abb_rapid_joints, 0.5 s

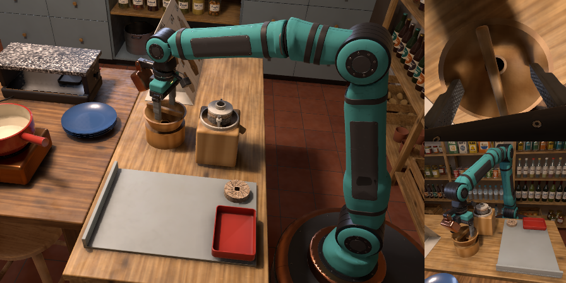R joints 3 11 95 0 74 0, 759 -31 120, 0 0 -100, 4 100 0, 88. Camera 289 908 860, 23 -73 -64, -94 -35 5
MoveAbsJ [2.6,10.8,95.2,0.3,73.7,-0.3], vmax, fine, tool0;
g_MoveTo 87.6;

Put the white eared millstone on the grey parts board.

MoveAbsJ [1.2,5.2,94.0,-4.2,76.4,9.6], vmax, fine, tool0;
